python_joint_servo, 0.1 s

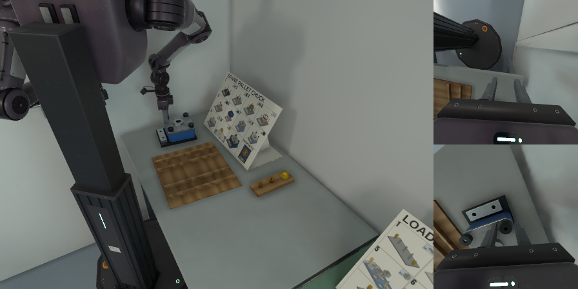R joints 67 1 -121 64 -53 -8 -133, 425 -3 841, 0 0 -100, 95 32 0, 37. L joints -43 0 4 130 -34 -86 -14, 228 202 940, 0 0 -100, 70 71 0, 37. Torso joints 924. Base. Camera -671 -554 1590, 76 21 -61, 24 -97 -2
right.servo_j([1.175, 0.023, -2.110, 1.114, -0.919, -0.140, -2.315])
right.gripper.move(0.037)
left.servo_j([-0.757, -0.006, 0.066, 2.263, -0.595, -1.493, -0.237])
left.gripper.move(0.037)
torso.move(0.924)
base.move(0.000, 0.000, 0.000)

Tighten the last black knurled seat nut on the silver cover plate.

right.servo_j([1.175, 0.023, -2.109, 1.114, -0.919, -0.140, -2.313])
right.gripper.move(0.000)
